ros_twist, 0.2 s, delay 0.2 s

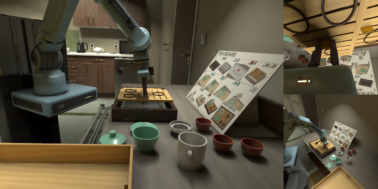R 565 68 921, 12 7 -99, -47 88 1, 23. Base. Camera 855 -548 1098, -42 86 -28, 89 45 3

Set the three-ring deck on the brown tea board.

twist: {linear: {x: 0.000, y: -0.001, z: -0.002}, angular: {x: 0.00, y: 0.00, z: 0.00}}
gripper: {position: 0.000}
cmd_vel: {linear: {x: 0.000, y: 0.000}, angular: {z: 0.00}}
